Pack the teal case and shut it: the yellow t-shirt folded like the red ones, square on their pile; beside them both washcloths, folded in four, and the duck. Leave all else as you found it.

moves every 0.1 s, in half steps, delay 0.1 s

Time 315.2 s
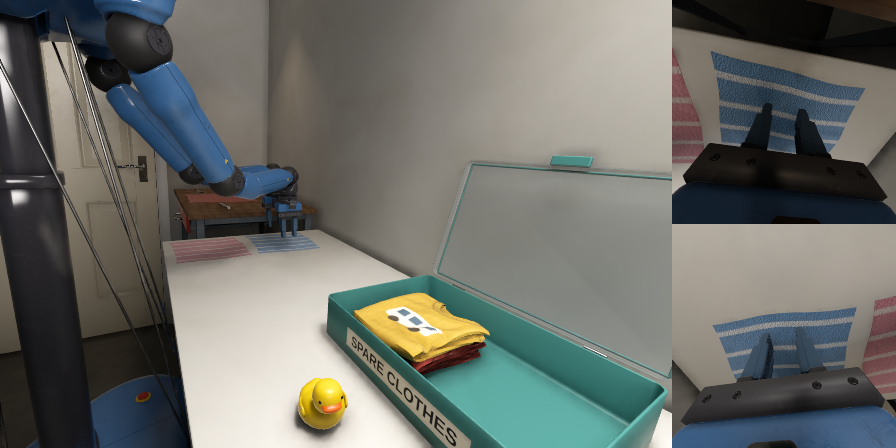C513 R458585549503600501412503452034e423524475 L437584591503600501588497548034e371525539

R503520510499504504500 L503520520499504504500
R500510504 L501510509499502502500
hold
hold
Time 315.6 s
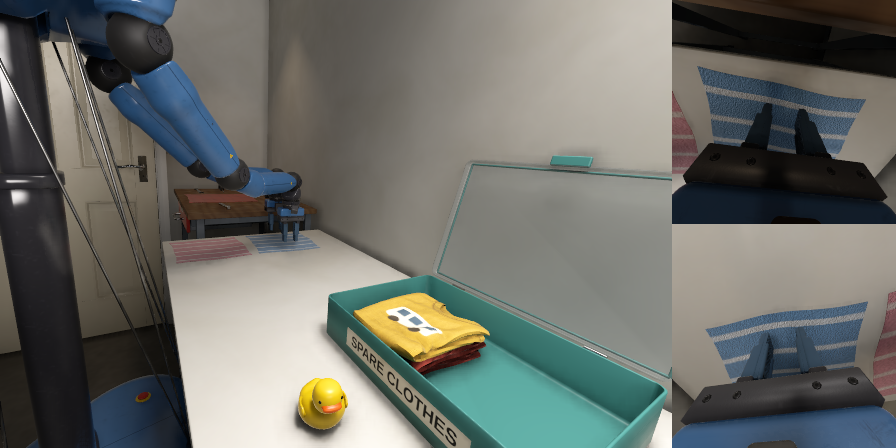C513 R459589551500600500411500454034e425519479 L437589594500600500589500545034e376518544

hold
hold
R500504500500502500500 L500504500
R498510499 L500510500
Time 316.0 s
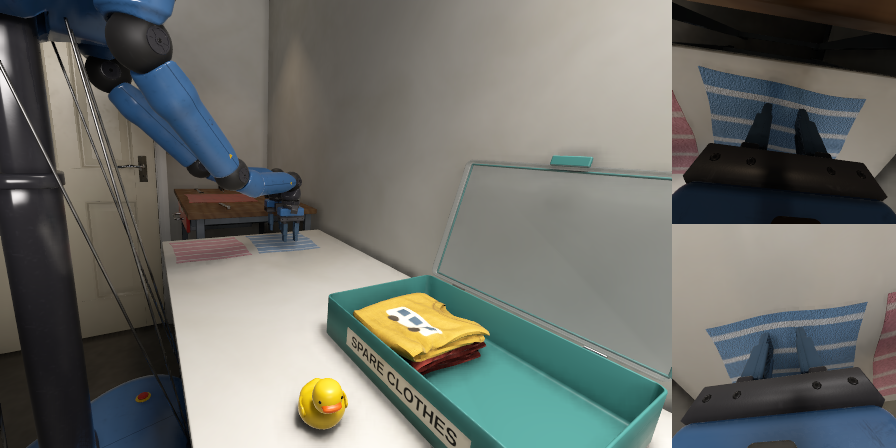C513 R459589551500600500411500454034e425520479 L437589594500600500589500545034e376519544

R498516499 L500516500500502500500
R498518499500502500500 L500518500
R498518499 L502518501
R498520499 L502518501503502499500
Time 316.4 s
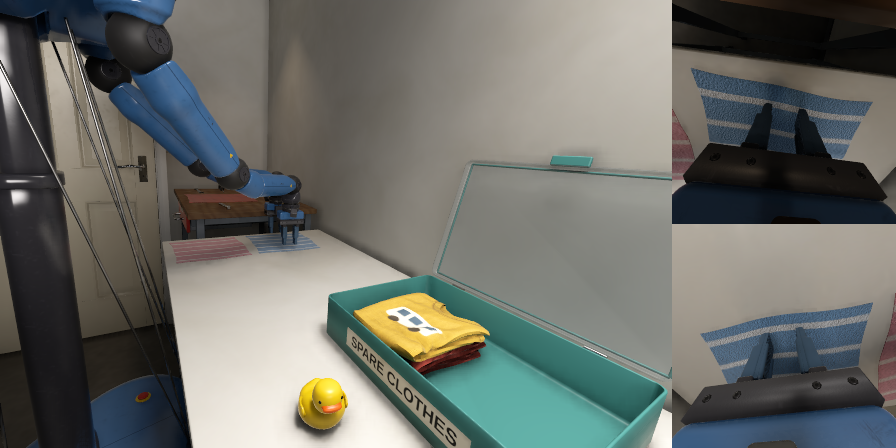C513 R459592551500600500410500456034e425519480 L437592594500600500589500545034e377518544

R498516499 L502516501
R500512500500502500500 L500512500
L499504502
L498502499
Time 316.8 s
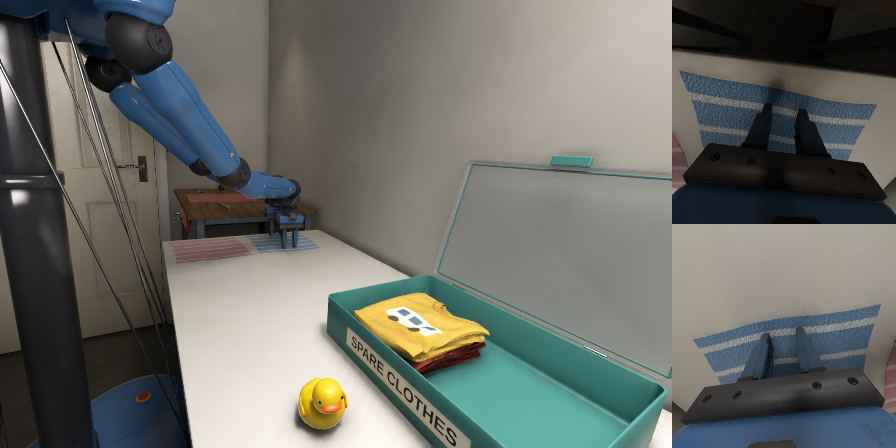C513 R458596551500600500410500457034e426518481 L438595595500600501590500544034e378517545

hold
hold
R498502499 L500500500
R498506499 L500502500
R500508500 L500504500
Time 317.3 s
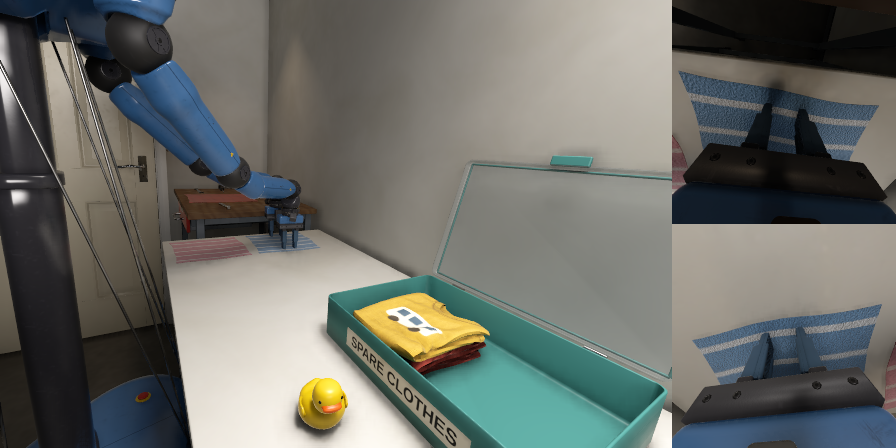C513 R458596551500600500410500457034e426518481 L437596595500600501590500544034e378517545

R500506500
R501506498
L500502500
L500504500
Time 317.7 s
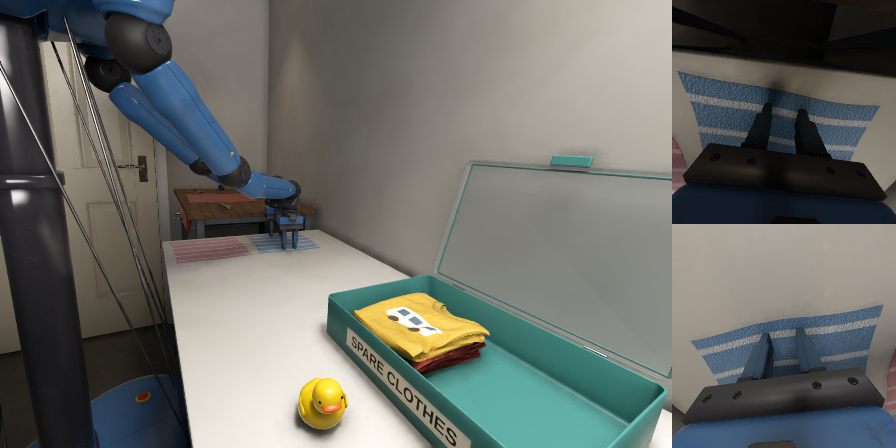C513 R458596551500600500410500457034e426518481 L437596594500600501590499544034e378516545

L500504500
L500506500
hold
R500508500
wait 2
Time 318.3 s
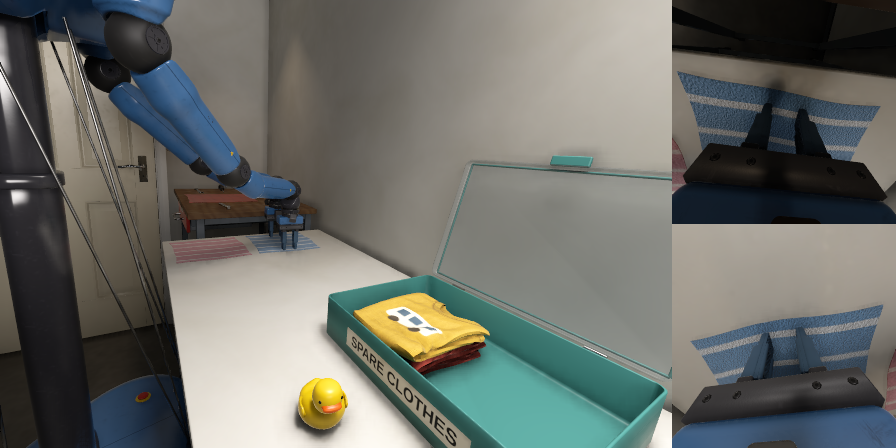C513 R458597551500600500410500457034e426517481 L437596594500600501590499544034e378516545

R501506498
hold
hold
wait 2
R500508500500500500497 L500506500498500499497
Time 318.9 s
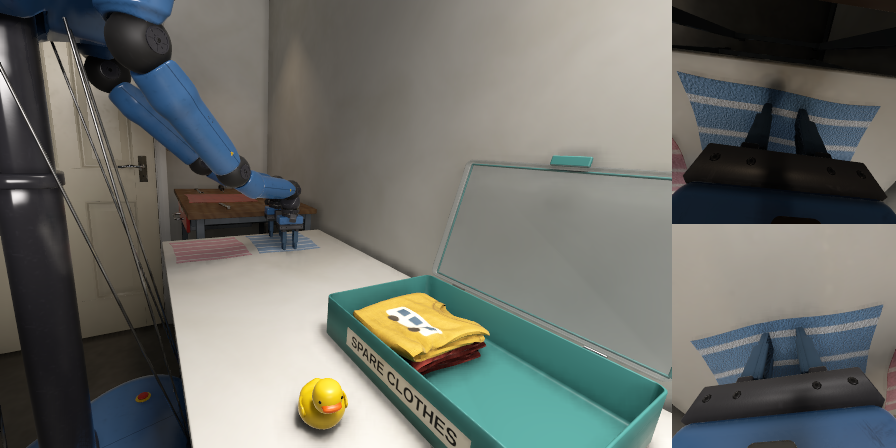C513 R458596551500600500410500457034e426518481 L437596594500600501590500544034e378516545

R500508500500500500508 L500506500498500499508
L500506500500500500500
R501506498500500500497
L500506500500500500497
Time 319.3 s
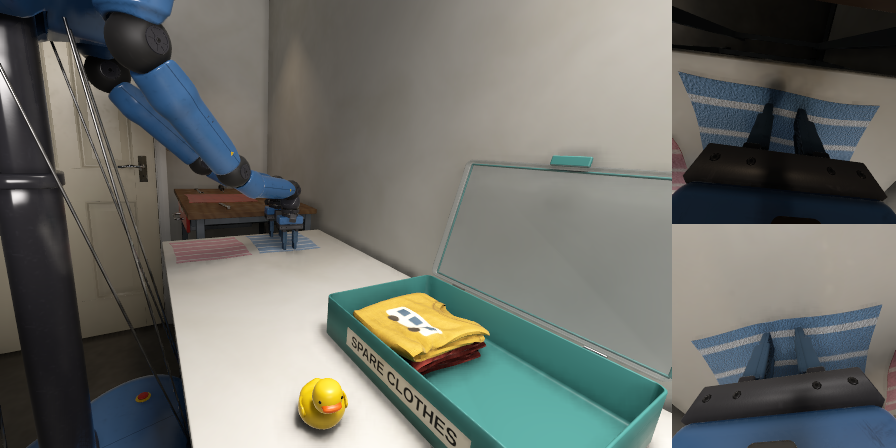C513 R458596551500600500410500457032e426517481 L437596594500600501590500544032e378516545

R501508498
R501508498500500500508
R501508498500500500497 L500506500500500500508
hold
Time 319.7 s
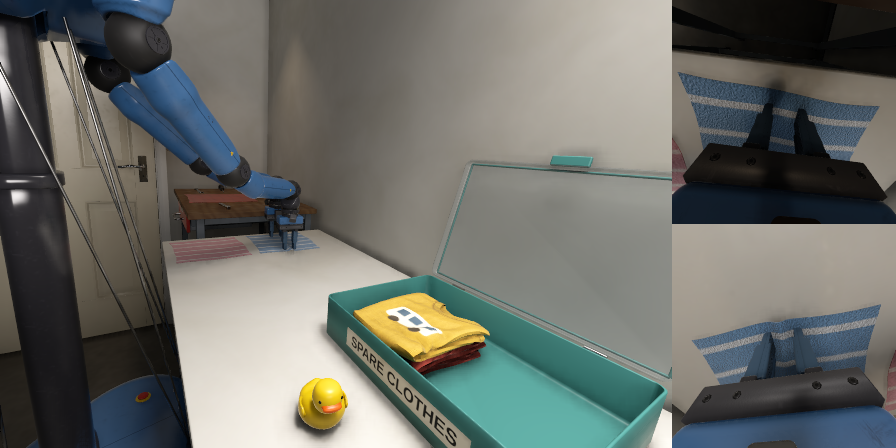C513 R458596551500600500410500457028e426518481 L437596595500600501590499544028e378516545

L500506500500500500497
hold
R500508500500500500497
hold
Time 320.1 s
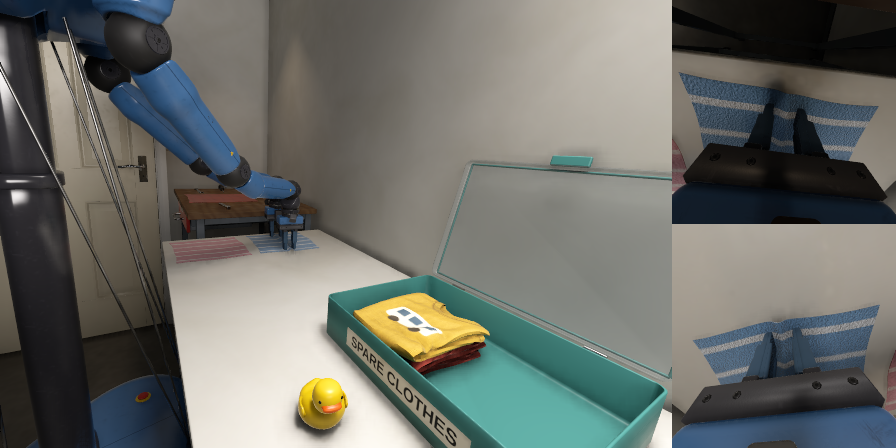C513 R458596551500600500410500457023e426518481 L437596595500600501590499544030e378516545

R499508497500500500497 L500508500
L500508500498500499497
R501508498500500500497
L500506500500500500497
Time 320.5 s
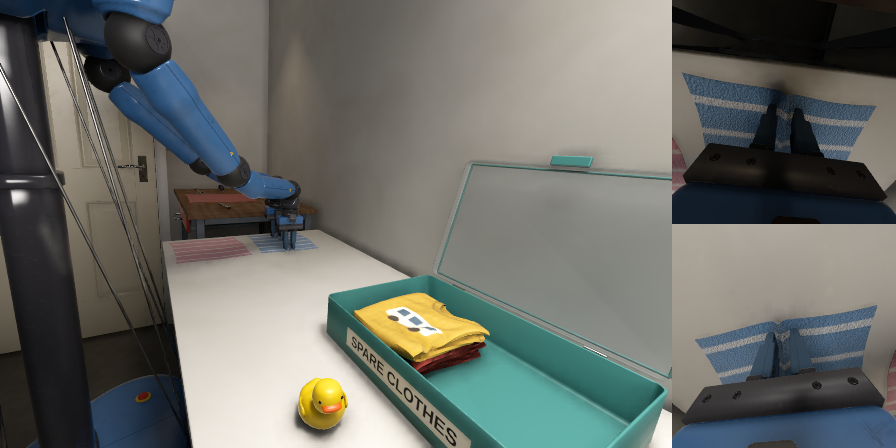C513 R458596551500600500410500457017e426518481 L437596595501600500590499544023e378516546

R500508500500500500497
L500506500500500500497
R501508498500500500497
L500506500500500500497
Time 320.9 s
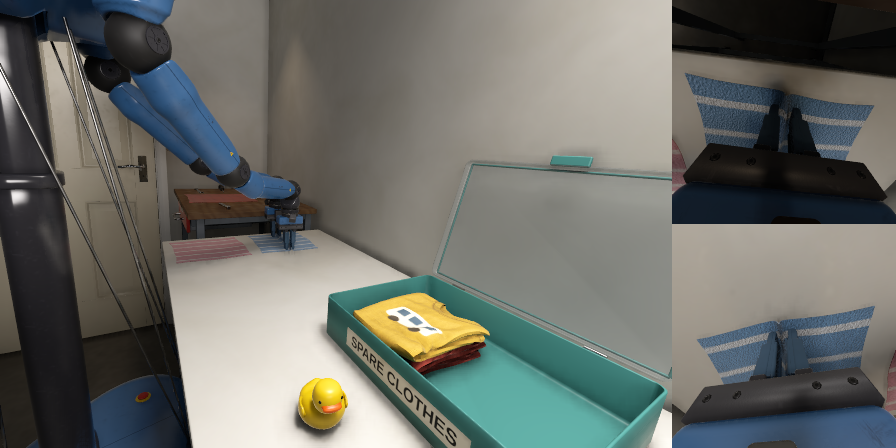C513 R458596551500600500410500457011e426518481 L437596595500600501590499544017e378516545

R501508498499500502497 L500508500
L500508500499500502497
R500508500500500500497
L500506500498500499497
